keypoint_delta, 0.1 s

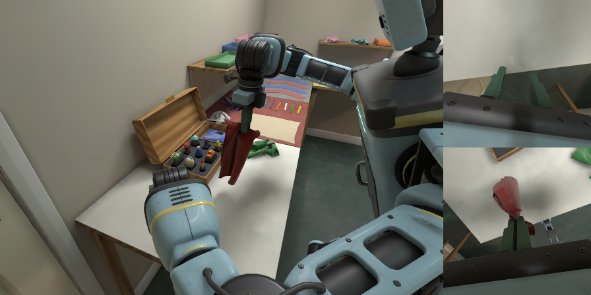R 82 310 591, -1 100 -1, 55 1 84, 3. L -97 526 340, 0 100 -1, 73 0 -69, 40. Base. Camera 1374, 1 55 84, 100 -3 0

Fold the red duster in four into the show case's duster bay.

R504493541500500504504498513 L500500500 B500500500
